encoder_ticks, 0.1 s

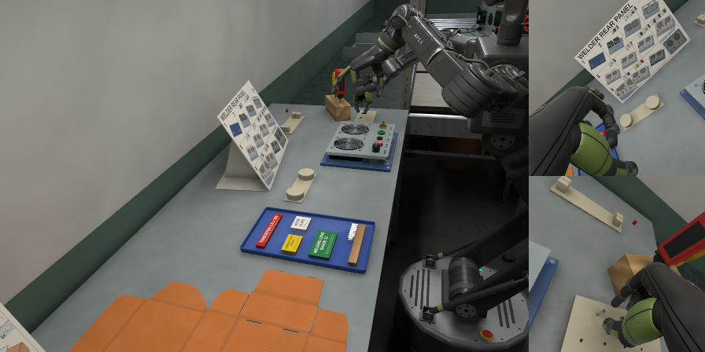R joints 88 68 -103 117 43 -64 78, 491 -317 67, 4 -2 -100, 97 -26 4, 8, tips 15 31 124, 15 63 126, 6 44 74, -10 40 66, -22 39 59. L joints 127 69 -90 123 90 -89 54, 404 265 329, -1 -1 -100, -100 1 1, 61, tips 14 -6 125, 19 -31 88, 4 -132 119, -9 -33 67, -19 -34 62. Torso joints 426. Base. Camera 239 1443 690, 34 -81 -47, -93 -35 -7
3049,2820,878,3376,2534,1316,2939,8,15,31,124,15,63,126,6,44,74,-10,40,66,-22,39,59,3487,2830,1022,3443,3076,1031,2659,61,14,-6,125,19,-31,88,4,-132,119,-9,-33,67,-19,-34,62,426,0,0,2048

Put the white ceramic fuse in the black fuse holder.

3028,2810,875,3356,2514,1333,2955,8,15,30,125,15,63,126,6,44,75,-10,40,65,-21,39,59,3487,2829,1022,3442,3076,1031,2659,61,14,-5,125,19,-31,88,4,-132,119,-10,-33,67,-18,-34,62,426,0,0,2048
